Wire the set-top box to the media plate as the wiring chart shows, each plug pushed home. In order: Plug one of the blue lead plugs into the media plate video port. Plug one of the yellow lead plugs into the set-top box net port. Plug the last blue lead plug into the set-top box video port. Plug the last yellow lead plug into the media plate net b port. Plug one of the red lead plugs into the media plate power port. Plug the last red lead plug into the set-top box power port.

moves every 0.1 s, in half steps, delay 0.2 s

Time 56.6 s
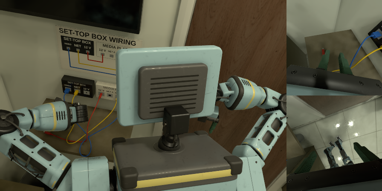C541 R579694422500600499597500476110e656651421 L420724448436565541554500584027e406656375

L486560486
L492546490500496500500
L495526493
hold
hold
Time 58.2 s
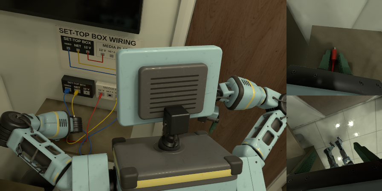C541 R580694422500600500597500476110e656651421 L408748448429564528537500593024e408667384

hold
hold
hold
hold
hold
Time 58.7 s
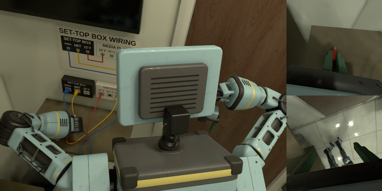C541 R580694422500600499597500476110e656651422 L408748449428564529537500593011e408667385

hold
hold
L497482475
L495462450
L496458420
L499466395e458504400
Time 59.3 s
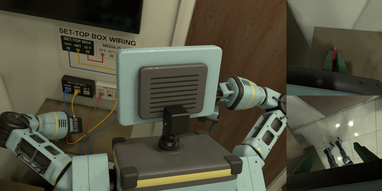C541 R579694423500600499597500476110e656651422 L407743441429564528537500593011e406665379

L509454399e460510395
L523432422500500500500
L538410472500508500500
L549402521500522500500
L555412558498540501500
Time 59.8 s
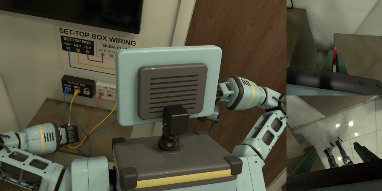C541 R579694422500600499597500476110e656651421 L412728422430564531540500592011e398665357

L557434572500556500500
L554458577502562499500e499494487
L553474578502564499500e497504488
L551486579500564500500e497504493
L550490577501564497500e498506494
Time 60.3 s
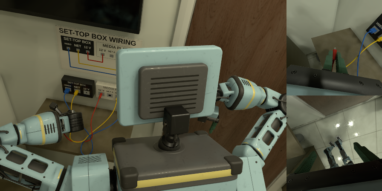C541 R579694422500600499597500476110e656651422 L427712441452564560578501562011e399658356

L550494577501564497500e498504501
L551500579501564497500
L553506584501564497500
L551510590501560497500
L540518585502544499500
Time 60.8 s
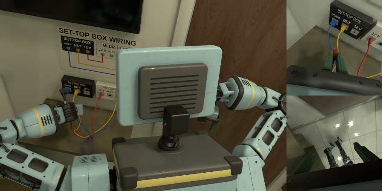C541 R579694422500600499597500476110e656651422 L442712465499565576600500502011e401657360

L527522578502526499500e527488569
L517518564500512500500e526494561
L508510548500504500500e522494545
L504504526e512500525
hold
